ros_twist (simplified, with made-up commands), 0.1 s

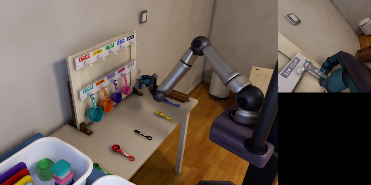R 729 17 165, 98 18 -13, 18 -98 0, 11, tips 15 34 124, 24 60 125, 6 60 125, -10 43 56, -22 42 51. Base. Camera -231 987 904, 60 -60 -52, -70 -71 1

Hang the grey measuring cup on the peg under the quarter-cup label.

twist: {linear: {x: 0.050, y: 0.020, z: -0.010}, angular: {x: -0.12, y: 0.00, z: -0.09}}
gripper: {position: 0.000}
thumb: {thumb_x: 0.000, thumb_y: 0.000, thumb_z: 0.000}
index: {index_x: 0.000, index_y: 0.000, index_z: 0.000}
middle: {middle_x: 0.000, middle_y: 0.000, middle_z: 0.000}
ring: {ring_x: 0.000, ring_y: 0.000, ring_z: 0.000}
little: {little_x: 0.000, little_y: 0.000, little_z: 0.000}
cmd_vel: {linear: {x: 0.000, y: 0.000}, angular: {z: 0.00}}
